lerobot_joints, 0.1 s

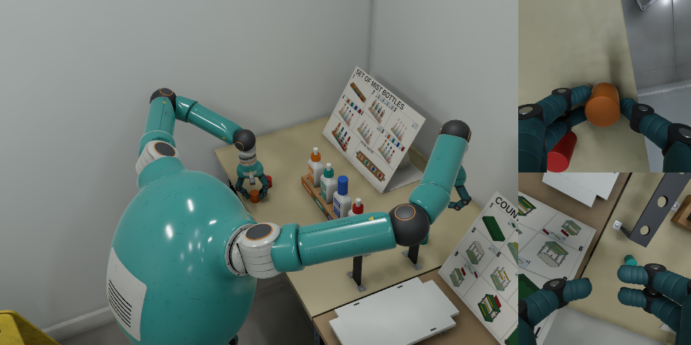R joints 108 71 -73 69 99 -100 -79, 585 -359 1033, 1 -1 -100, -21 98 -1, 22, tips 0 -20 129, 12 19 131, -12 19 130. L joints 82 80 -77 128 -102 71 -145, 389 244 810, 4 -3 -100, -83 56 -5, 28, tips 0 23 146, 12 -21 147, -12 -23 147. Torso joints 433. Base. Camera -435 -943 2078, 45 63 -63, 77 -63 -8
{"right_j1.pos": 108.5, "right_j2.pos": 71.0, "right_j3.pos": -72.9, "right_j4.pos": 68.8, "right_j5.pos": 98.6, "right_j6.pos": -99.5, "right_j7.pos": -79.1, "right_grip.pos": 18, "right_thumb_x.pos": 0.0, "right_thumb_y.pos": -20.1, "right_thumb_z.pos": 129.1, "right_index_x.pos": 11.5, "right_index_y.pos": 19.3, "right_index_z.pos": 130.6, "right_middle_x.pos": -11.5, "right_middle_y.pos": 19.3, "right_middle_z.pos": 130.3, "left_j1.pos": 81.9, "left_j2.pos": 79.8, "left_j3.pos": -77.4, "left_j4.pos": 127.8, "left_j5.pos": -102.5, "left_j6.pos": 70.9, "left_j7.pos": -144.9, "left_grip.pos": 22, "left_thumb_x.pos": 0.0, "left_thumb_y.pos": 23.0, "left_thumb_z.pos": 145.6, "left_index_x.pos": 11.5, "left_index_y.pos": -21.3, "left_index_z.pos": 147.1, "left_middle_x.pos": -11.5, "left_middle_y.pos": -22.7, "left_middle_z.pos": 146.6, "t1.pos": 433.1, "forward.pos": 0.0, "left.pos": 0.0, "turn_left.pos": 0.0}

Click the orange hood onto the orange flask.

{"right_j1.pos": 108.5, "right_j2.pos": 71.0, "right_j3.pos": -72.9, "right_j4.pos": 68.8, "right_j5.pos": 98.6, "right_j6.pos": -99.5, "right_j7.pos": -79.1, "right_grip.pos": 18, "right_thumb_x.pos": 0.0, "right_thumb_y.pos": -20.7, "right_thumb_z.pos": 129.2, "right_index_x.pos": 11.5, "right_index_y.pos": 19.1, "right_index_z.pos": 130.6, "right_middle_x.pos": -11.5, "right_middle_y.pos": 18.9, "right_middle_z.pos": 130.6, "left_j1.pos": 81.9, "left_j2.pos": 79.9, "left_j3.pos": -77.3, "left_j4.pos": 127.8, "left_j5.pos": -102.3, "left_j6.pos": 71.0, "left_j7.pos": -144.6, "left_grip.pos": 9, "left_thumb_x.pos": 0.0, "left_thumb_y.pos": 20.6, "left_thumb_z.pos": 145.1, "left_index_x.pos": 11.5, "left_index_y.pos": -17.9, "left_index_z.pos": 147.1, "left_middle_x.pos": -11.5, "left_middle_y.pos": -17.8, "left_middle_z.pos": 146.6, "t1.pos": 433.1, "forward.pos": 0.1, "left.pos": 0.0, "turn_left.pos": 0.0}
